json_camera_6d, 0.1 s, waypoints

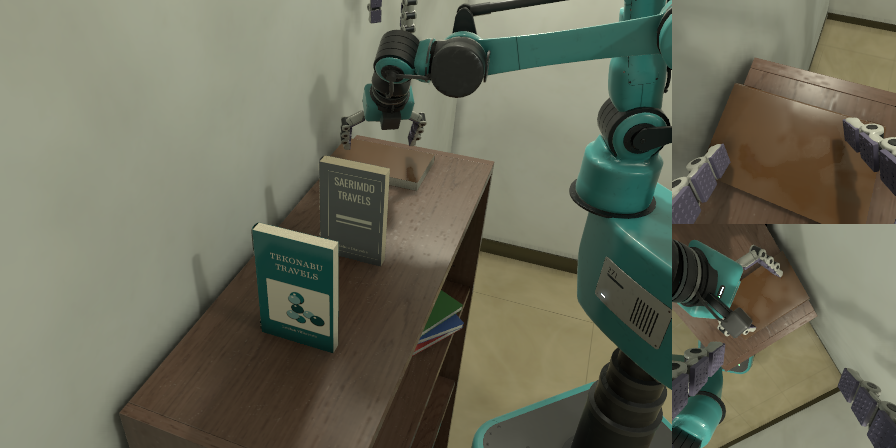R 100 -357 1183, 0 82 58, -38 -53 76, 116. L 85 -158 1247, -5 43 90, 99 -7 9, 116. Camera 639, 0 -82 -58
{"right": {"position": [0.100, -0.357, 1.183], "rotation": [-0.927, 0.220, -0.305, -0.376, -0.534, 0.757], "gripper": 0.116}, "left": {"position": [0.085, -0.158, 1.247], "rotation": [-0.099, -0.901, 0.421, 0.994, -0.067, 0.090], "gripper": 0.116}}

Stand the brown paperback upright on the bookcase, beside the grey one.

{"right": {"position": [0.100, -0.357, 1.183], "rotation": [-0.927, 0.219, -0.305, -0.376, -0.535, 0.757], "gripper": 0.116}, "left": {"position": [0.087, -0.142, 1.258], "rotation": [-0.100, -0.904, 0.415, 0.993, -0.066, 0.097], "gripper": 0.116}}
